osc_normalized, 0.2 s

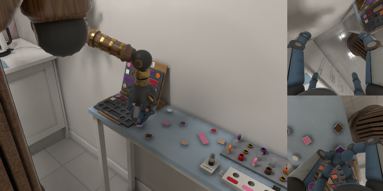R 445 -273 46, 0 0 -100, -17 99 0, 7, tips 0 -6 178, 34 0 132, 0 21 180, 17 0 149. L 642 258 329, 0 0 -100, 0 -100 0, 195, tips 0 110 179, 110 0 179, 0 -110 179, -110 0 179. Base. Camera -353 -693 709, 76 39 -52, 46 -89 0

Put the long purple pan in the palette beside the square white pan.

[0.045, 0.129, 0.032, -0.001, 0.001, 0.157, 1.00, 0.000, 0.007, -0.001, 0.000, 0.000, 0.000, 0.000, -0.005, -0.006, 0.000, 0.000, 0.000, 0.000, 0.000, 0.000, 0.000, 0.000, 0.000, -1.00, 0.000, 0.000, 0.000, 0.000, 0.000, 0.000, 0.000, 0.000, 0.000, 0.000, 0.000, 0.000, 0.000, 0.000, 0.000]
